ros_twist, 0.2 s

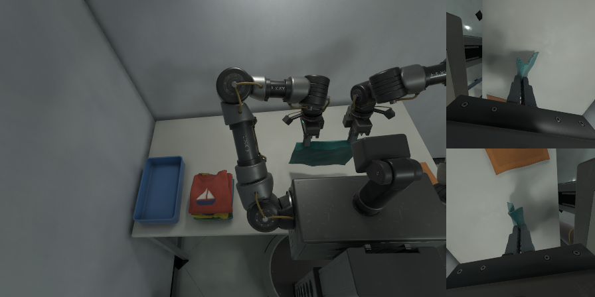R 351 -84 273, -18 0 -98, -98 3 18, 4. L 355 78 273, -17 1 -98, 98 -2 -17, 4. Base. Camera -182 278 1074, 55 13 -83, 1 -99 -14

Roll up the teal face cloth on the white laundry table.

right_twist: {linear: {x: 0.000, y: 0.000, z: 0.000}, angular: {x: 0.00, y: 0.00, z: 0.00}}
right_gripper: {position: 0.001}
left_twist: {linear: {x: 0.000, y: 0.000, z: 0.000}, angular: {x: 0.00, y: 0.00, z: 0.00}}
left_gripper: {position: 0.001}
cmd_vel: {linear: {x: 0.000, y: 0.000}, angular: {z: 0.00}}
